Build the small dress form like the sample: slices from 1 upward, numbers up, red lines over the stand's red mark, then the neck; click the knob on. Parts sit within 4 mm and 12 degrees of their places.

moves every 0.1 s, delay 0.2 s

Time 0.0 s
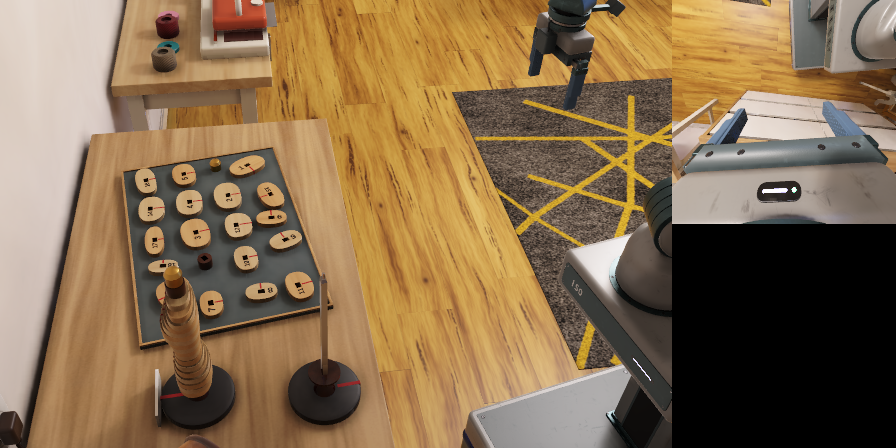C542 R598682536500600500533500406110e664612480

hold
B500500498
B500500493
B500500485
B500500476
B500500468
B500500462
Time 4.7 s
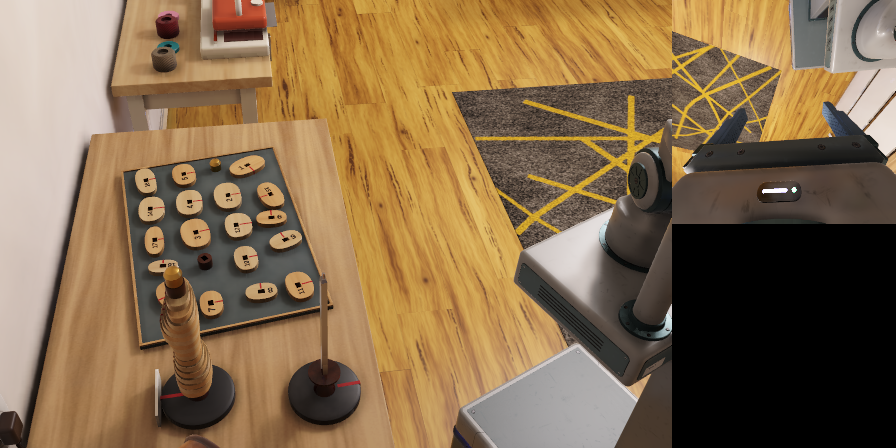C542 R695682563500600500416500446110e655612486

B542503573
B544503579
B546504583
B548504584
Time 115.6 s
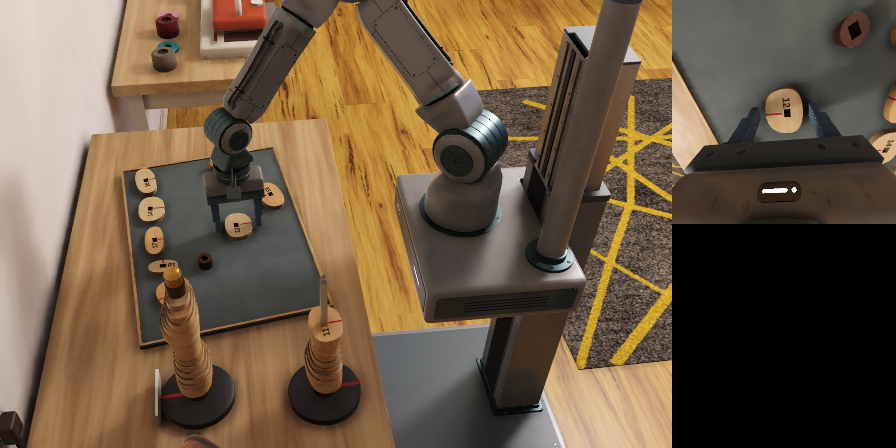C542 R449754519500600500403500477070e505635553

hold
R500499500500500500479
hold
hold
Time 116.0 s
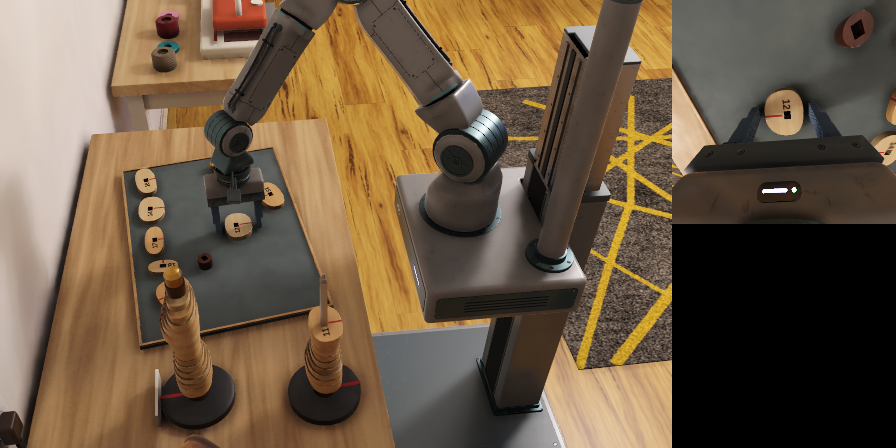C542 R449755519500600500403500477069e504635553

hold
hold
R500500500500500500496
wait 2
R500489501e506496503
R501476499e514490503
R504456493e525480497
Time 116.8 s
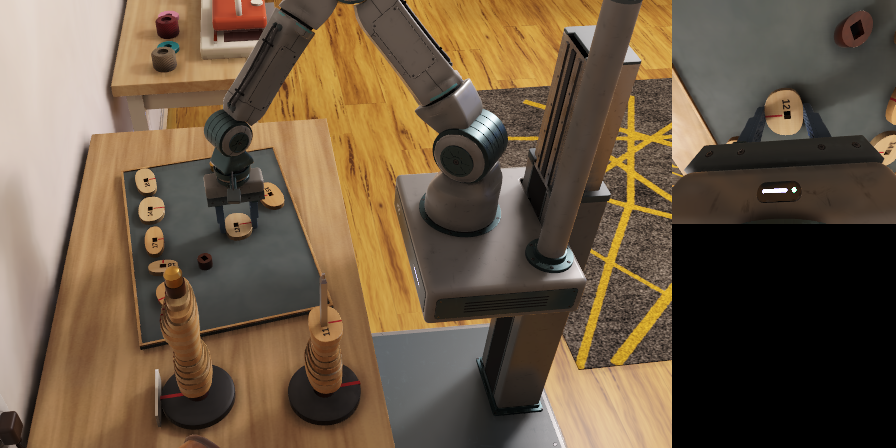C542 R449755519500600500403500477053e504635553

R509443485e533474489
R514436475e537471482
R519437467e537473477
R521440462e536475474
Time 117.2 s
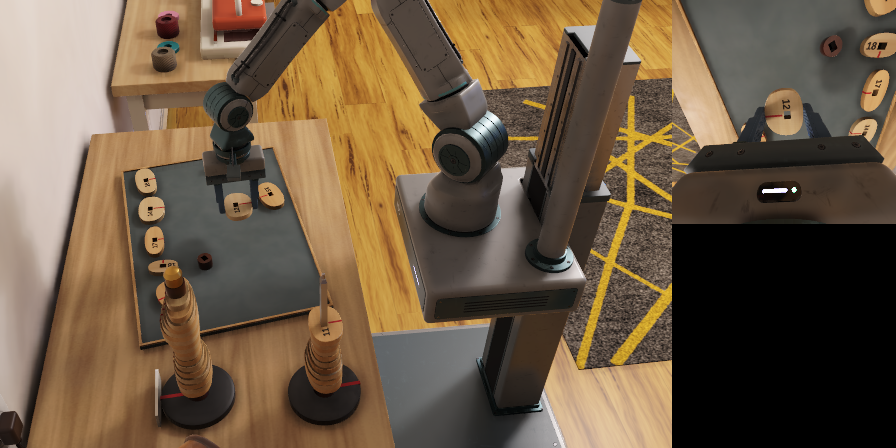C542 R452736515500600500403500477053e513628552

R523442458e535479472
R525445456e533482471
R527447453e531485471
R528450450501500500500e527489472
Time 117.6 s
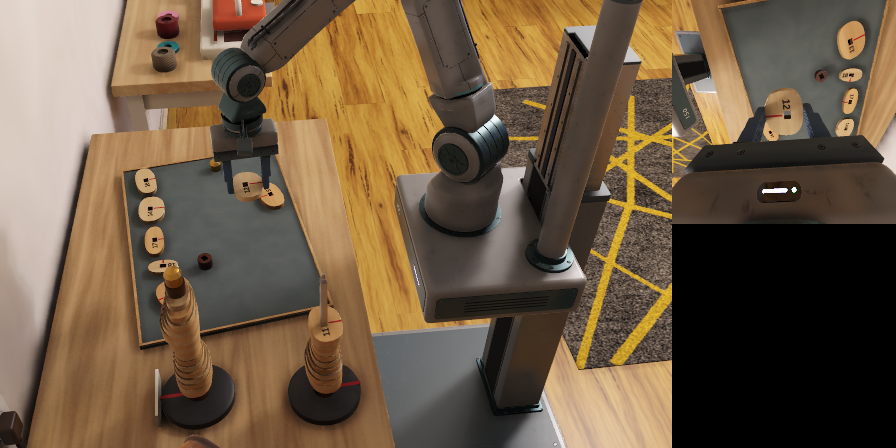C542 R460711500500600500403500477053e529618542

R529454448
R530459445500501499500
R531464442
R533474439
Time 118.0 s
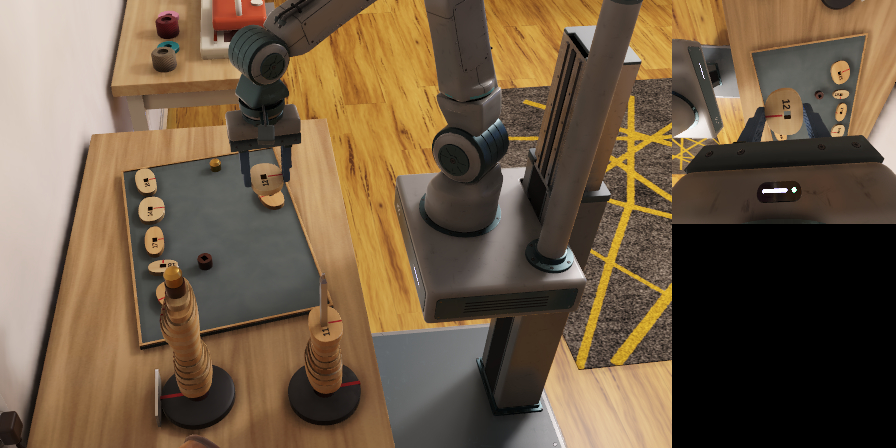C542 R471691479499600501403499477053e541613530

R534484438e483504491
R532493442e476506491
R528498450499500500500e476507488
R521500463e482506489
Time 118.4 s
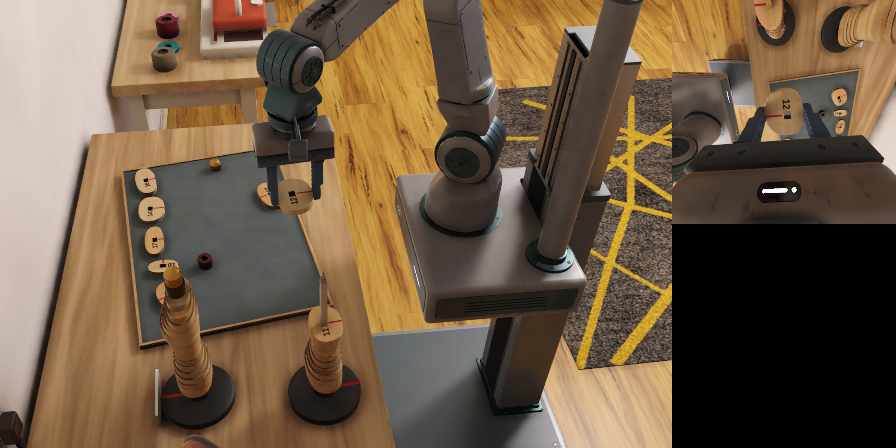C542 R485681454500600501403500477053e540613524

R513500477
R505499490
hold
R501500499
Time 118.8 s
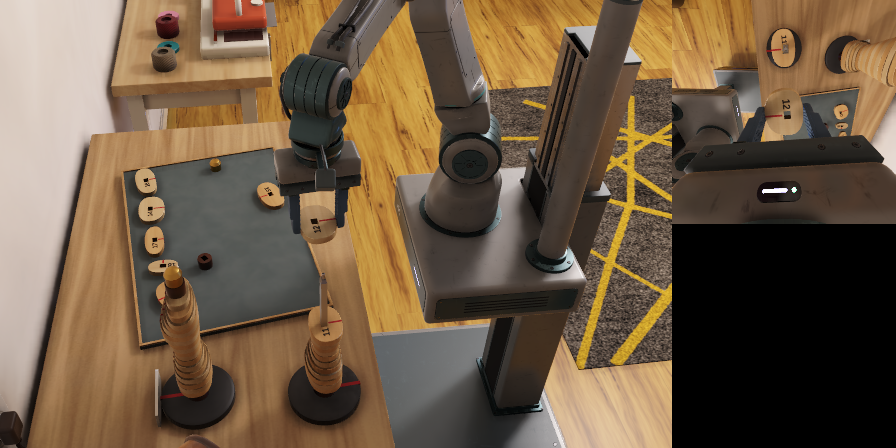C542 R492681441500600500403500477053e532615520

R500500500
R500500499
R501500490
R504500479
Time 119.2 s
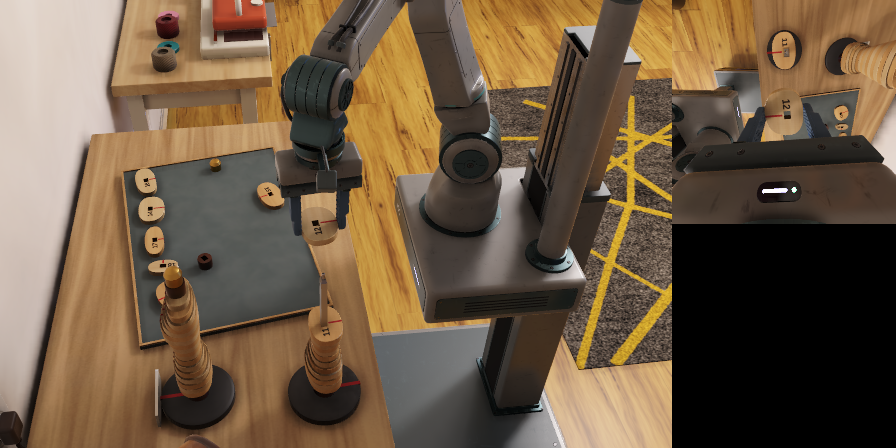C542 R493681440500600500403500477053e531615519

R506501464
R507502456
R506506462e476515474
R504510476
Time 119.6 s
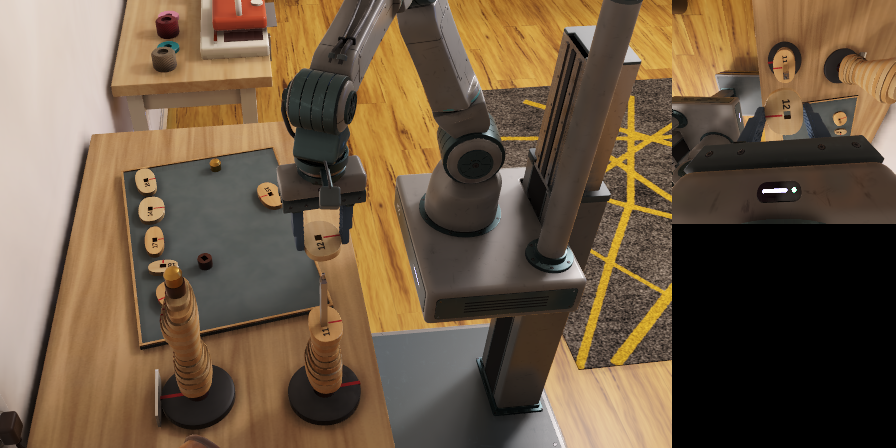C542 R494681430500600500403500477053e526618514

R502512491
R501513498499500500500
R500513500498500500500
R500514501497500499500
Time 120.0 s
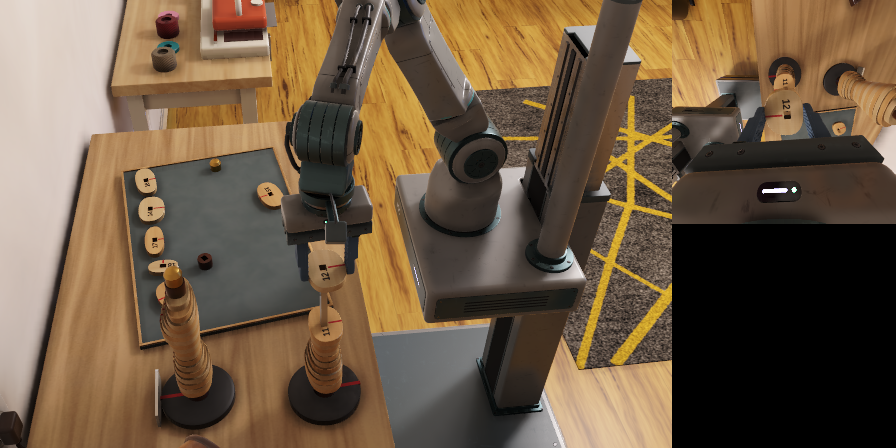C542 R496686421500600500403500477053e518622506

R500515500492500498500
R500519500485500497500
R501526500473499493500e512489537
R502533500465499491500e514489541
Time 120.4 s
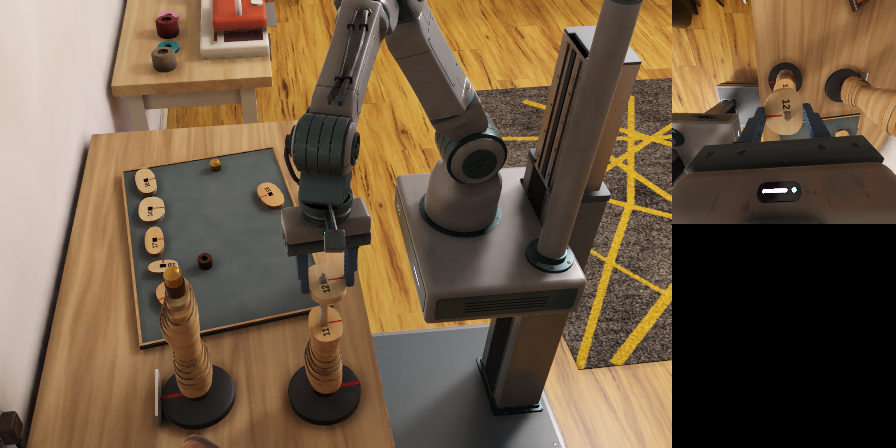C542 R496691421501600495403500477053e518622508

R500535500471501493500e505496529
R500534501483501496500e491504515
R499527501
R500517501498500499515
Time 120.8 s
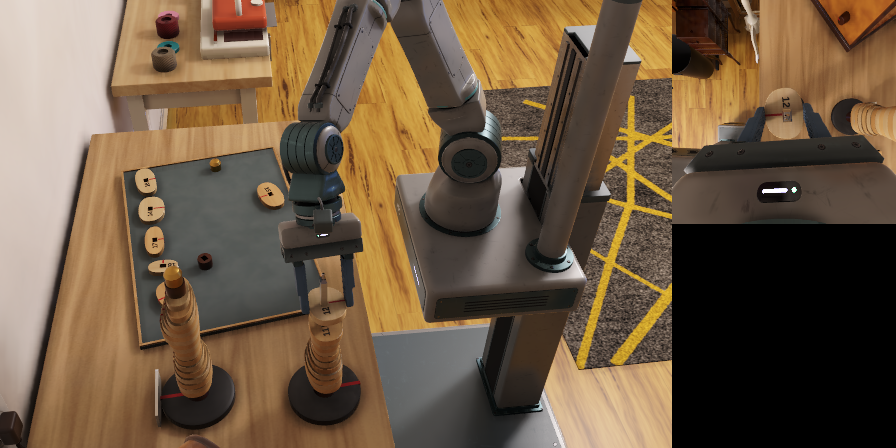C542 R496705421510588454402500478053e522619522

R500508501
hold
hold
R501500500
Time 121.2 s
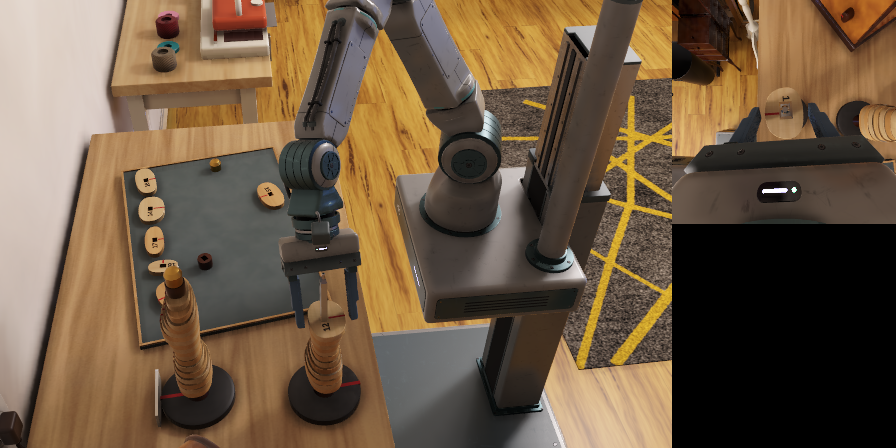C542 R496711421511586451402500478068e518621523

hold
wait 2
R496491506
R490483515
R473481527
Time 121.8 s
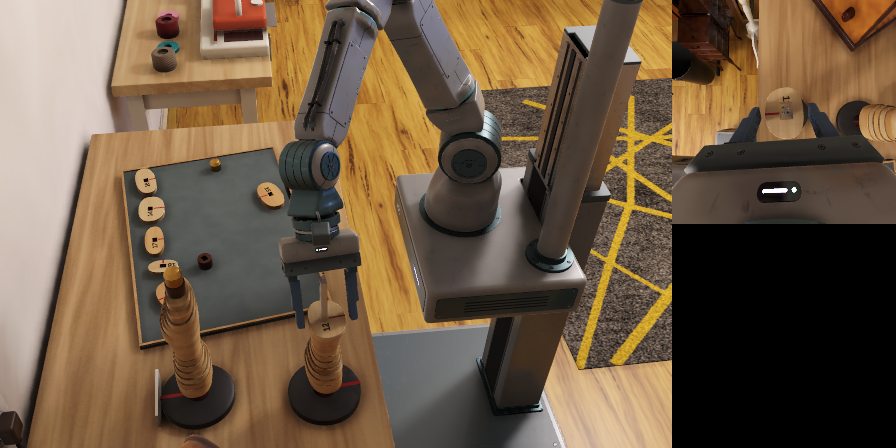C542 R496711421511587451402500478068e518621523

R456487536500500500503e492506526
R442501541501499500500e478514526
R439514541503497501500e469520521
R441523538507485503500
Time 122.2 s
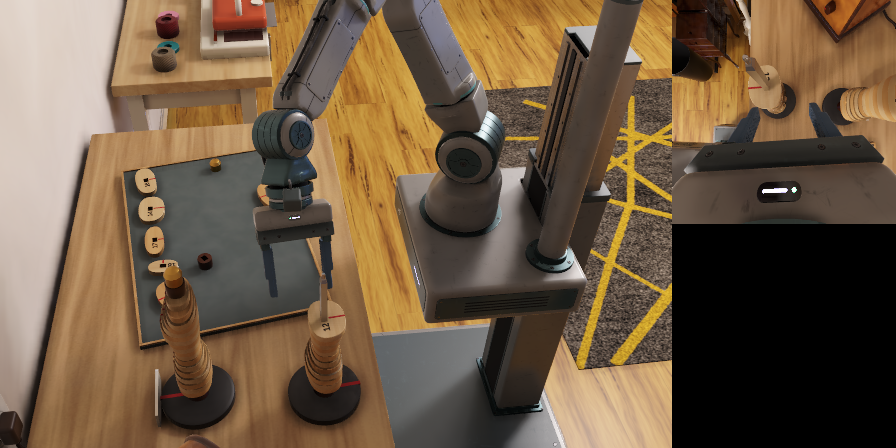C542 R483705433511587451402500478071e519620530

R445527536511472505500
R451527532513459507500
R458526528512451509500e455540487
R464523524510446511500e463537486
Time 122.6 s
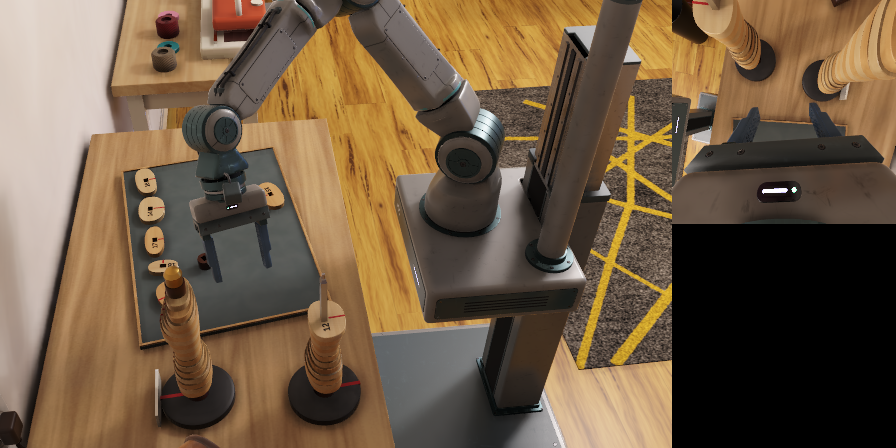C542 R462712447517591461409499459071e503631536

R467522522508445512500e472530487
R470520519505444513500e480524491
R472519517503443513500e485519497
R475519516500442512500e489517504
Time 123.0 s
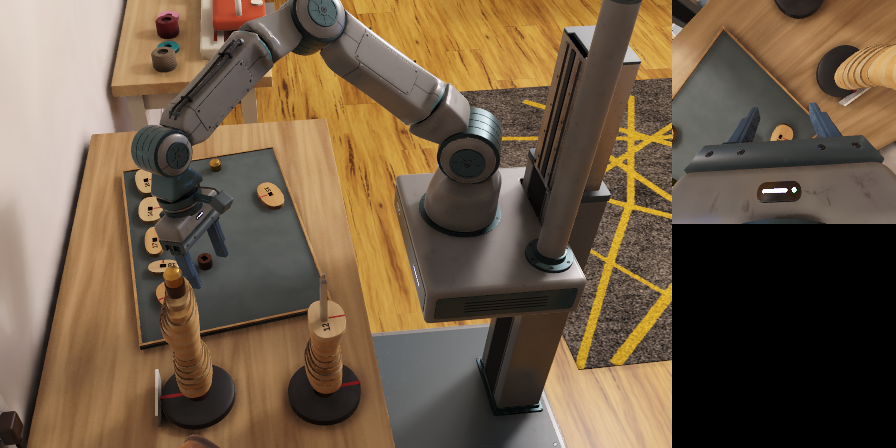C542 R445724459520598492468499405071e488646531

R476518515499443510500e491515510
R478518514497443509500e491517516
R478517513496442507500e491519519
R480517513497441505500e490523519
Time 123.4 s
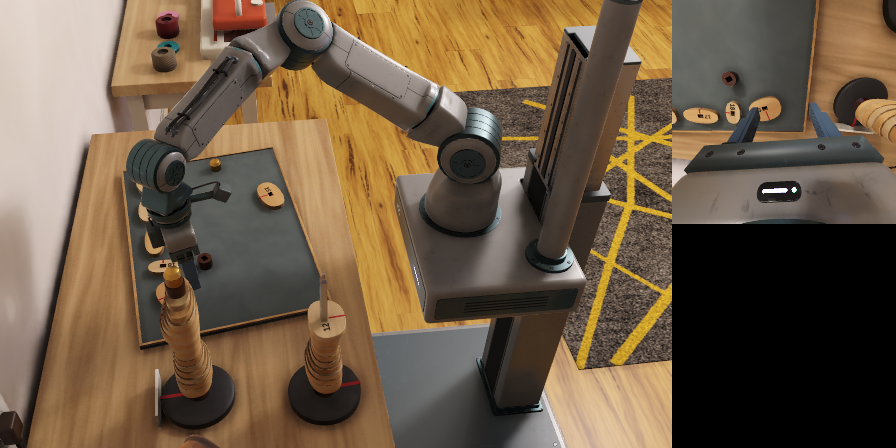C542 R435731465507600503547500412071e482654532

R482516511498442503500e489526517
R484516510499442501500
R487516509500443501500
R491514506500447501500e492521507
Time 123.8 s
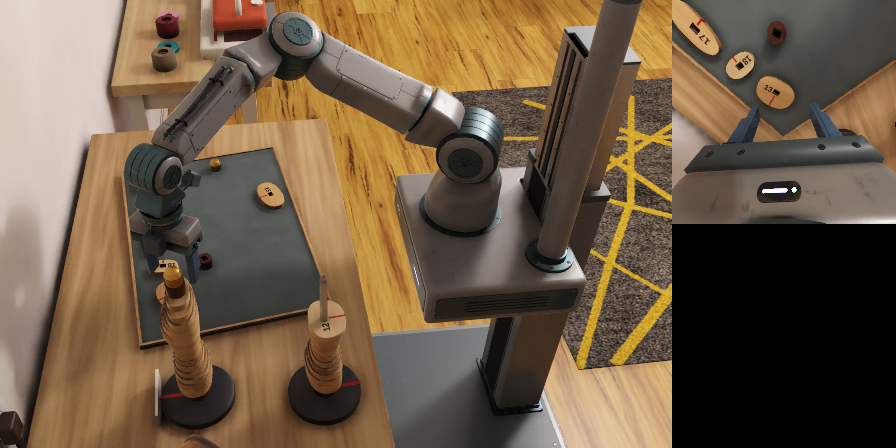C542 R427739470500600500597500474071e478663540

R494512503500454501500
R497509502500466500500
R499506501500478500500
R501502500500489500500
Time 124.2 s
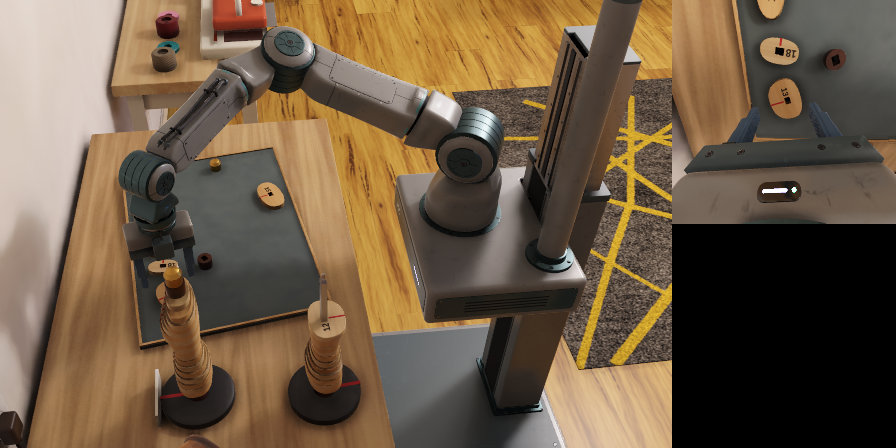C542 R423744473500600500590500543071e475672543

hold
hold
R500500500
R500501500
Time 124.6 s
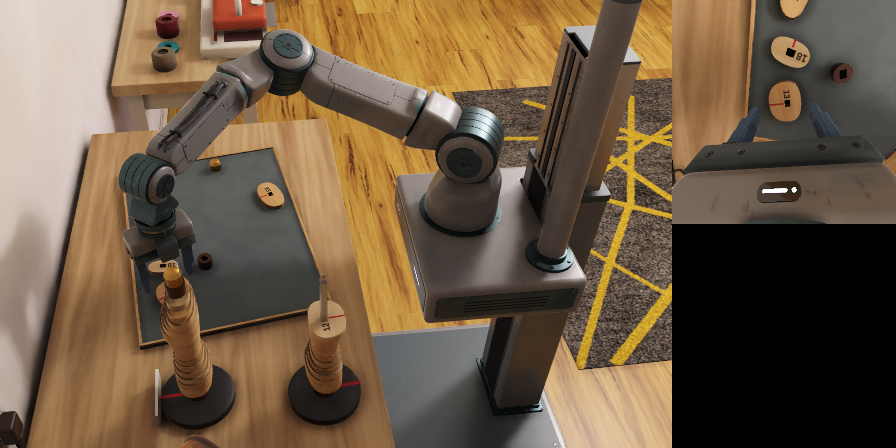C542 R423745473500600500583500556071e474673543

R501508500500499500500
R502516500500498500500
R501521501e497512503
R500520501e497512502
R500515500e497509500
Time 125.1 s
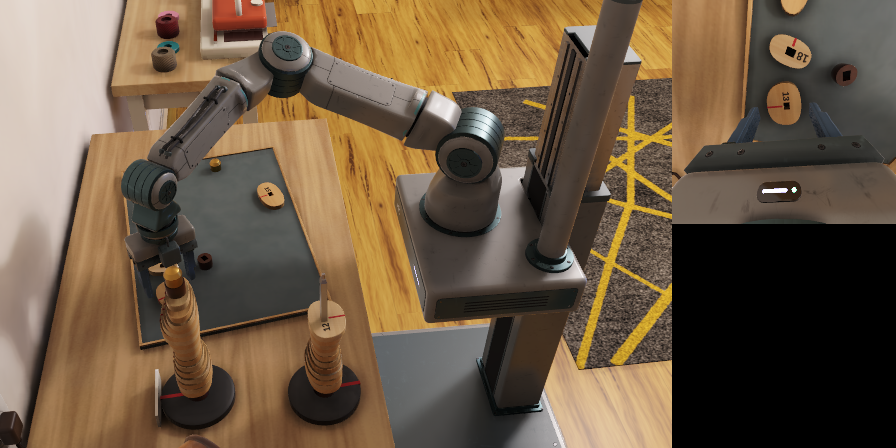C542 R424750473500600500582500557071e474674543

R500510499
hold
hold
hold
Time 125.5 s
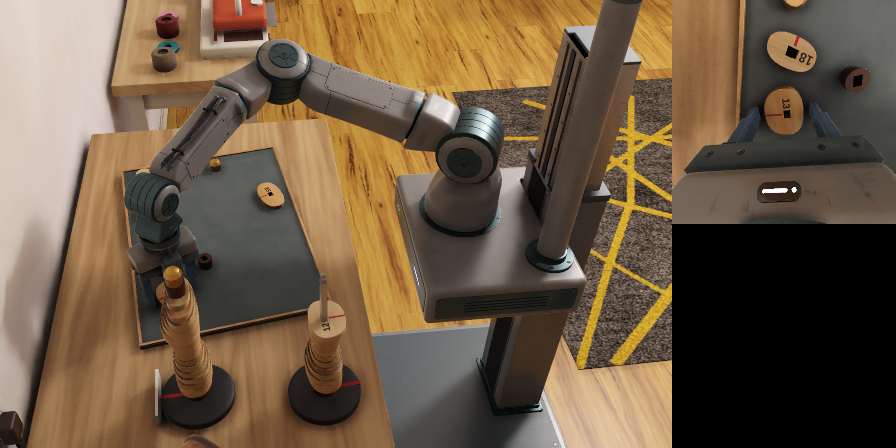C542 R424755473500600500582500557071e473678544

R500500500500500500478
hold
hold
hold
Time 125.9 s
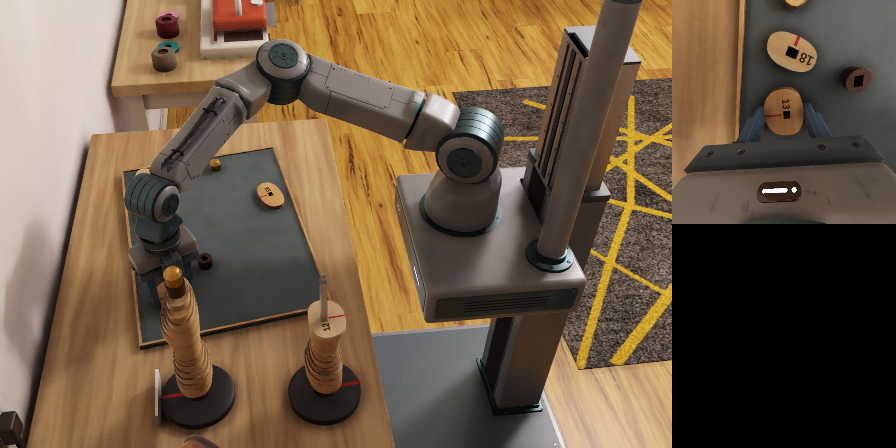C542 R424755473500600500582500557054e473678544

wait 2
R501489501
R502475500500501500500
R507455497500510501500e509475500
R513443494500521500500e513466498
R521438491500533500500e517459496
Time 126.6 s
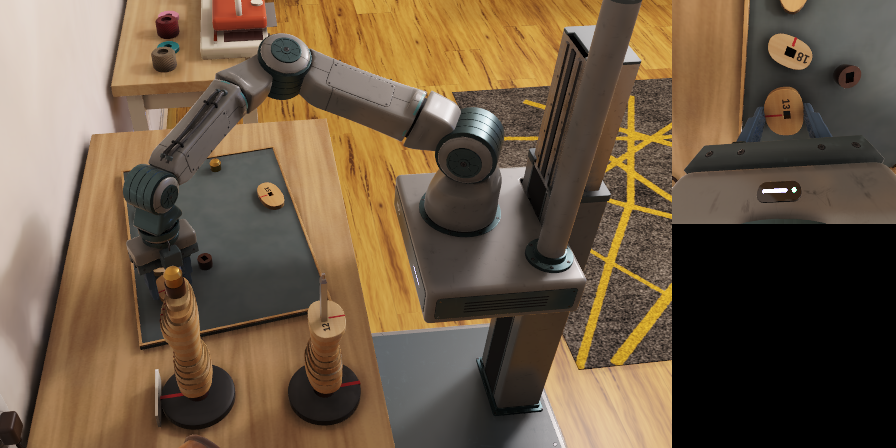C542 R424749473500600500583500556054e474676544

R527440488500541499500e520457493
R531445486500546499500e522457491
R531449486500548499500e525458489
R532452485500550499500e527459488
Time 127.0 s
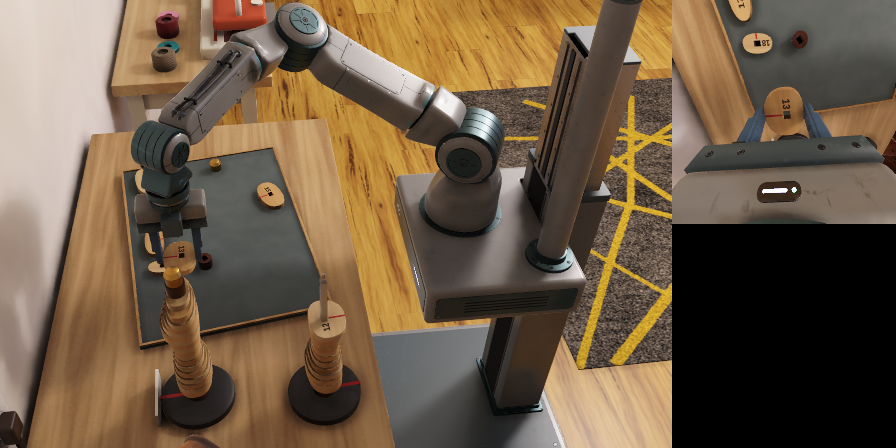C542 R433724468499600500599501510054e480660543

R533455485499551499500e529460486
R534458484499552499500e532461485
R534461485500553499500e534464484
R534464484500554499500e535466482
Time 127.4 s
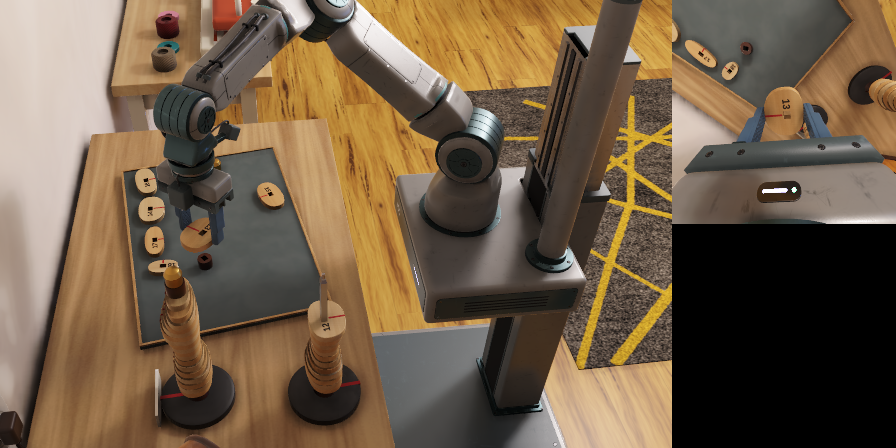C542 R446705462499600500582500443054e491643538

R535466484500554499500e537468482
R536470484499554499500e538471482
R536474484500555500500e539474482
R536479483500555500500e538478481
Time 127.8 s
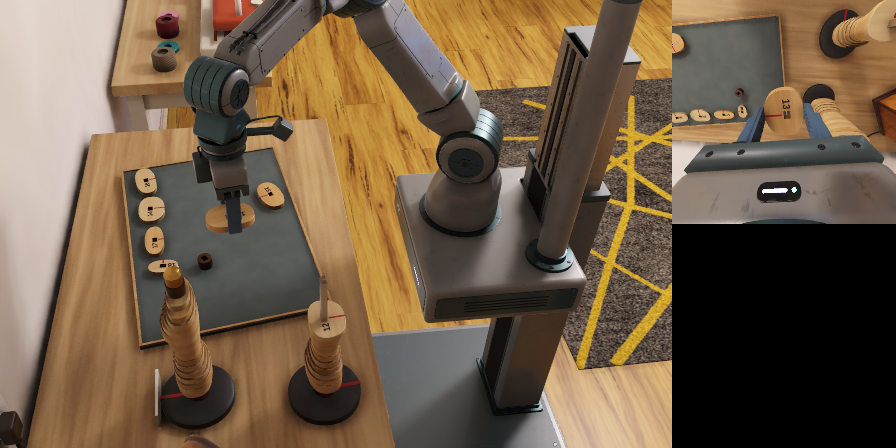C542 R458691457500600500529500404054e506628531

R537484482500556500500e537481482
R538491482499556500500e536484483
R538496483499555500500e534487485
R536499484499550499500e529490487
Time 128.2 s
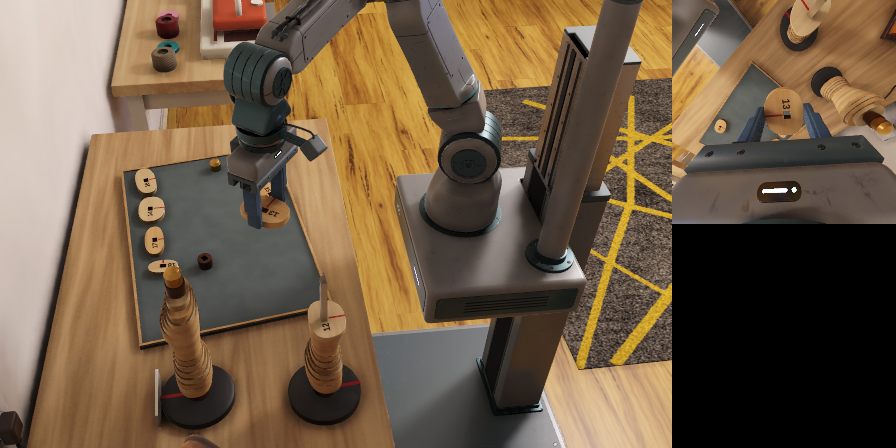C542 R475682449500600500445500417054e521619523

R532500485500542499500e523493490
R525500488500529500500e516495493
R518500492500517500500
R510500496500508500500
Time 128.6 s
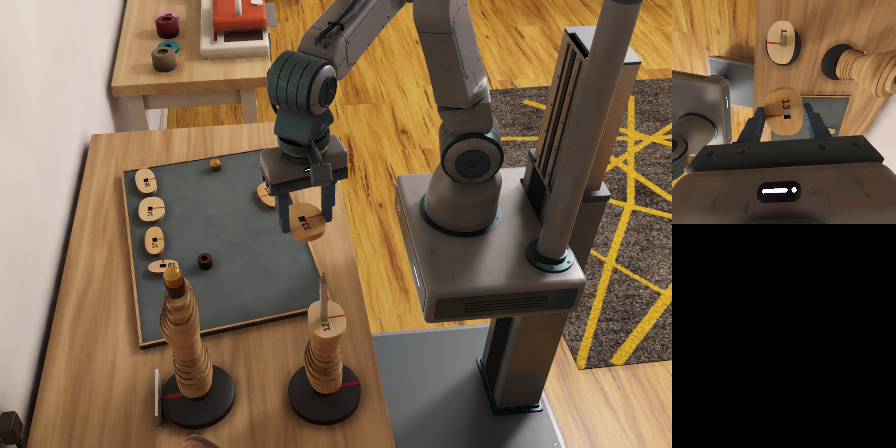C542 R489681442500600500405500468054e534615518

R503500499
hold
hold
R501500491
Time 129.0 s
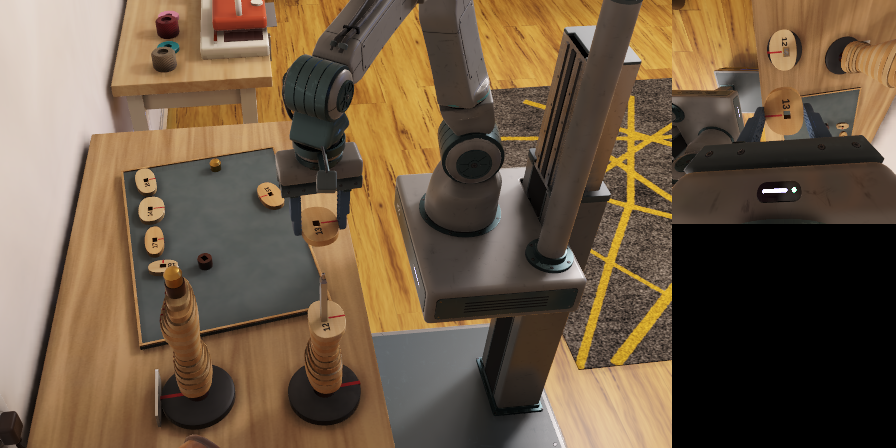C542 R493681440500600500402500478054e536614516

R503500479
R506501464
R507502457499500500500
R506506462
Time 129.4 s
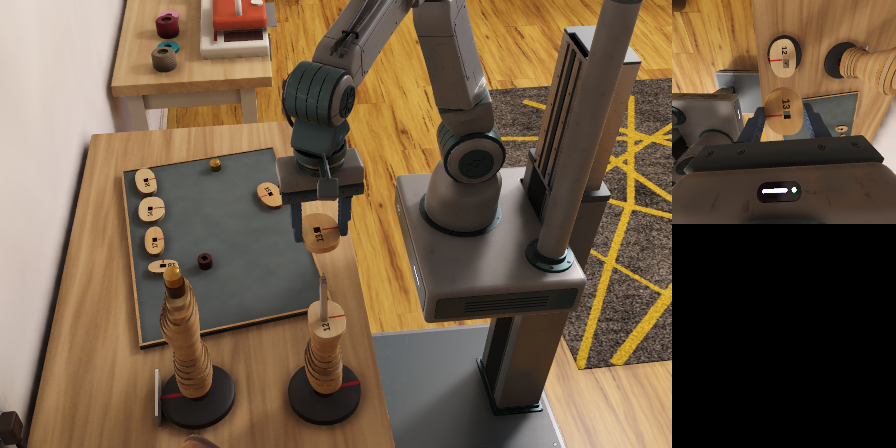C542 R493681435500600501402500478054e533615515

R504509475
R502511489
R501512497e494503499
R500513501
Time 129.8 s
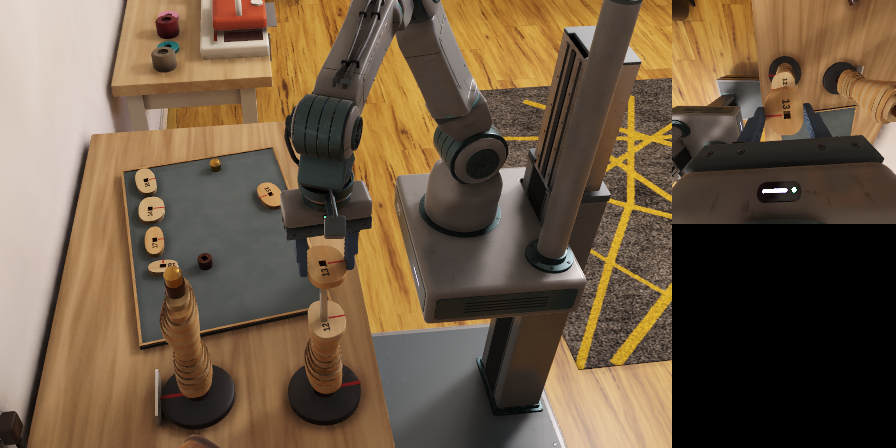C542 R496684421500600500402500478054e524620505

R499514501498500499500
R500515500494500498500
R500518500487500497500
R501524500476500494500e514489530
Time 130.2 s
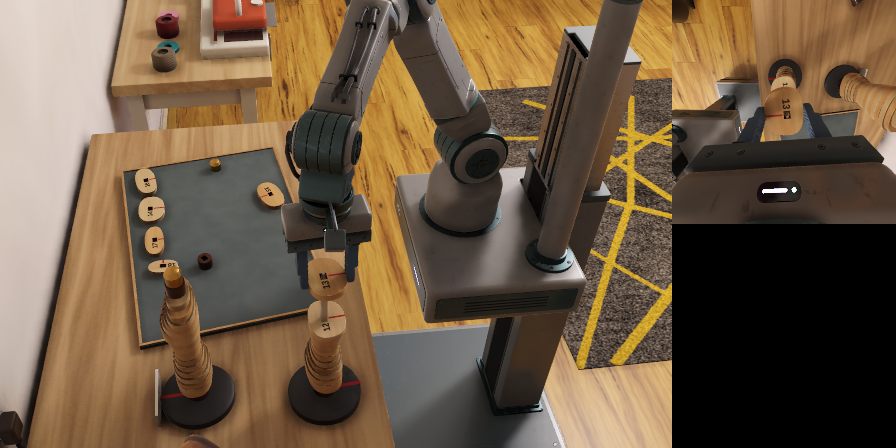C542 R496690421501600498402500478054e522621505

R502529500467500492500e520487534
R500530500470501494500e510493528
R499529501479501496500e493501521
R499523501490500497500e487505511
